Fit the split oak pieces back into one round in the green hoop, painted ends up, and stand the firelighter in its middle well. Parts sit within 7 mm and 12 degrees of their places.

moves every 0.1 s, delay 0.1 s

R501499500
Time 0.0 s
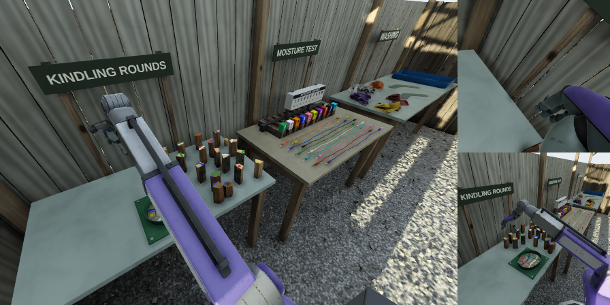C537 R391603406500600500422500562093t515490622i521603619m504605623r487605619l472601598e431563374 E448537

R501497500
R501491500e500492500
R501484500e500485500
R501475500e499477500
R501475499e500476500
R501474499e500475500
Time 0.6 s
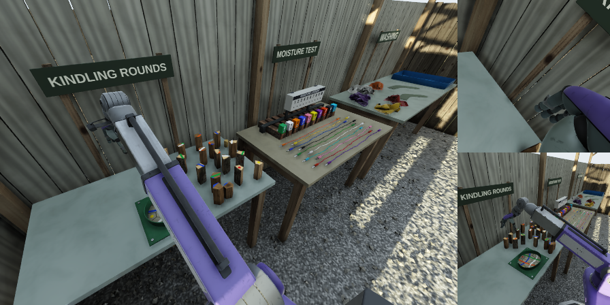C538 R390607399500600500421500561093t515490622i521603619m504605623r487605619l472601598e429567368 E448537

R501474499e500475500
R501475500e500475500
R501475500e500475500
R501473500e500474500
R501475500e500476500
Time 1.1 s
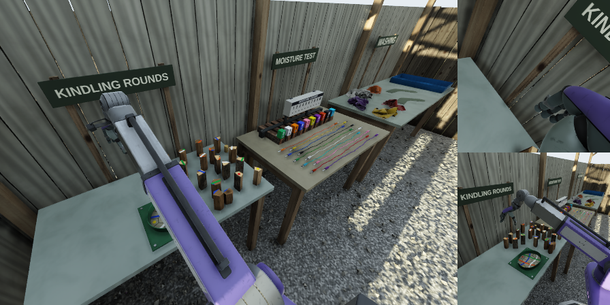C537 R387603401500600500421500562093t515490622i521603619m504605623r487605619l472601598e426563370 E448537

R501479500e500480500
R501484500e500484500
R501482500e500482500
R502482500e501481499
R502486500e500486499
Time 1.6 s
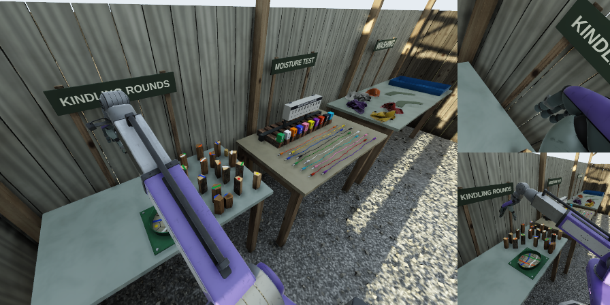C537 R385604401500600500422500562093t515490622i521603619m504605623r487605619l472601598e424564370 E448537

hold
hold
hold
hold
R501498499
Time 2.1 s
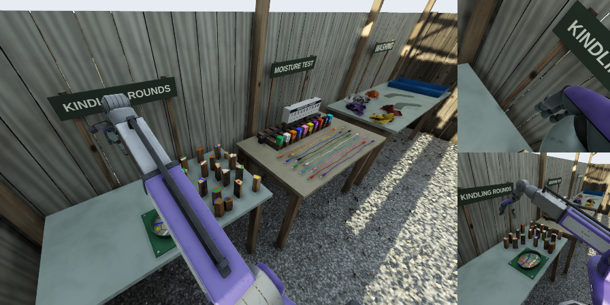C537 R389607401500600500421500561093t515490622i521603619m504605623r487605619l472601598e429567370 E448537

hold
hold
Ri501500500m501500500r500487503l500496502
Ri502500500r500461499l501477507
Ri502500500m502500500r502437478l506450499
Rr503445462l509442479
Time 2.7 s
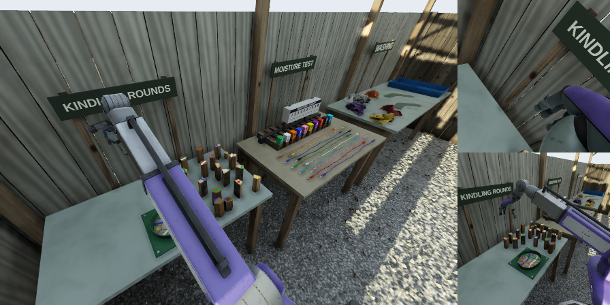C537 R389606401500600500421500561093t515490622i523603619m505605623r487578622l472586604e429566370 E448537

Rr503468462l507459471
Rr501489477l504481475
R501499500r501497491l502495490
Rt500501500i500499500m500499500r501499496l503497492
R506498502499501499500t500505500i500496501m500496500
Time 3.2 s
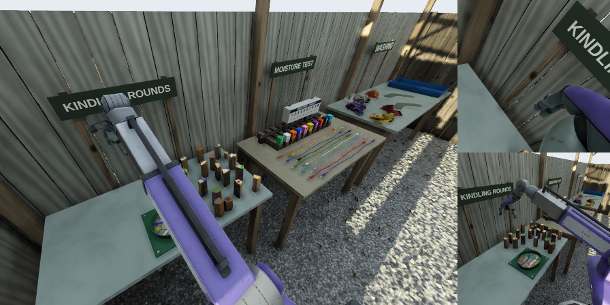C537 R389606401500600500421500561093t515490622i523603619m506605623r491532579l480534576e429566370 E448537

R512497505498503498500t500508500i500493502m500492500l502499496
R526495512496507496500t500510500i500491503m500490500
R538494518494510494500t500510500i500491503m500489500
R549492523492513492500t500510500i500491502m500490500
R552492524491514491500i500489501m500498500r500499499l501500499
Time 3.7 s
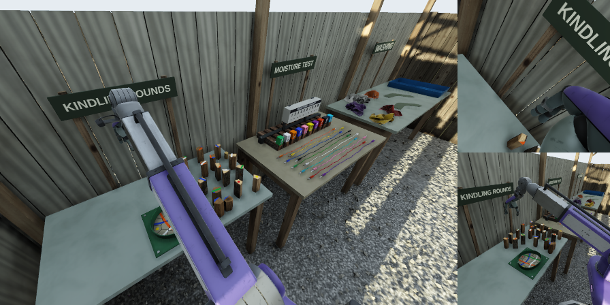C537 R399605406505600494427508568075t515503622i523592622m506592623r492532578l482532571e433564373 E448537

R555492526490515491500t500498500i500499500m501500500r500499500l501500500
R554492526490515491500t500499500i501500500m500498500
R555491526490515491500t500501500i500499500m500498500
R555491526490514492500t501521498i499488500m500489499r500500497l501500498
R554492525489514493500t500501500i500501500m500498500r499500500l500501500
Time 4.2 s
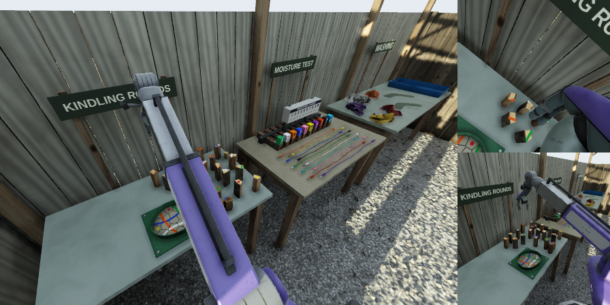C537 R424601417515596476447529580065t515507622i524586623m506588623r492531578l482532570e444557388 E448537

R551493524489513494500t500497500i500504500l500500501
R540494519491511495500r500500501
R528496513494507496500m500502500
R514498506
R506499501499501499500
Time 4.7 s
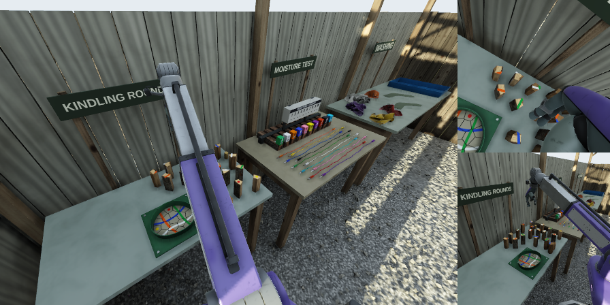C537 R443599426517590460464544583064t515508622i523587623m506587623r492531578l481532571e456553403 E448537

R501499499
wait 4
R501499499
R501498499
hold
hold
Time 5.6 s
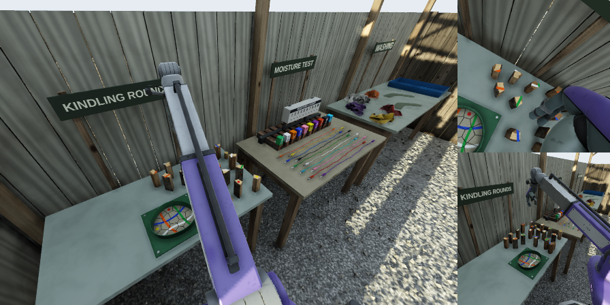C537 R444599426517590459465544583064t515508622i523587623m506587623r492531578l482532571e457552404 E448537

hold
R507501502501502500500
R515503505502505501500
R531506512503510501500
R544508518503514501500
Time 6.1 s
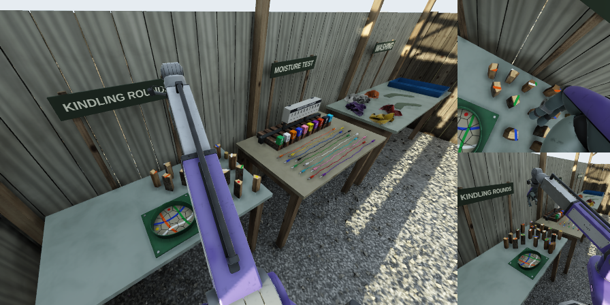C537 R447599427515590460468543585064t515508622i523587623m506587623r492531578l482532571e459553404 E448537

R552510523504517501500
R555510524505518501500
R556510524505519500500
R556510523505519500500
R555511523505518500500
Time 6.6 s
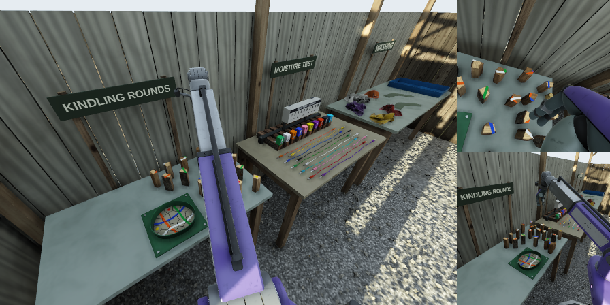C537 R470604438503593463492537593064t515508622i523587623m506587623r492531578l482532571e478557408 E448537

R551511522505517499500
R540508517504513499500
R526504511503509499500
R512501504
R504500501
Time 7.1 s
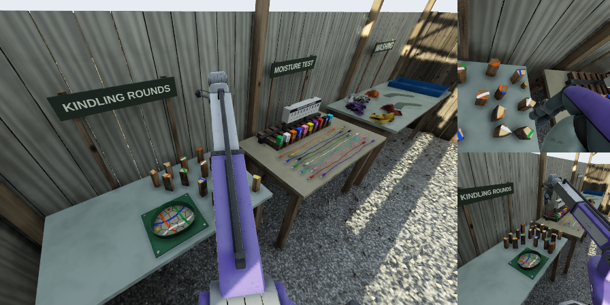C537 R489608447495595469513531594064t515508622i523587623m506587623r492531578l482532571e493562413 E448537

hold
hold
R503497496
R507494493500501500500
R514488486500502500500
R520483480500504500500
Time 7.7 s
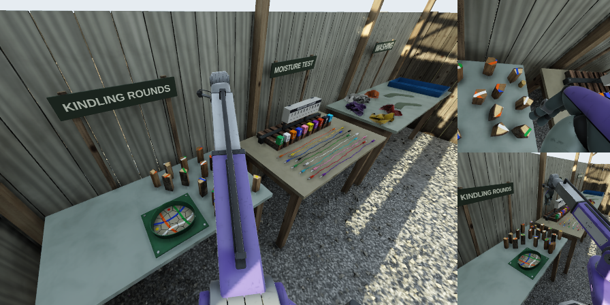C537 R491607446495595469514531594064t515508622i523587623m506587623r492531578l482532571e495561412 E448537

R525479476500504500500
R525480476500504500500
R520483481500503500500
R512490488
R505494494
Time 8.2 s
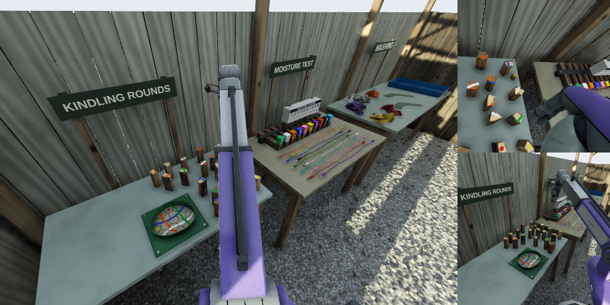C537 R501599437493595470519531593064t515508622i523587623m506587623r492531578l482532571e503555403 E448537

R502498498
hold
hold
hold
R495503496499498500500
R490509492498495500500
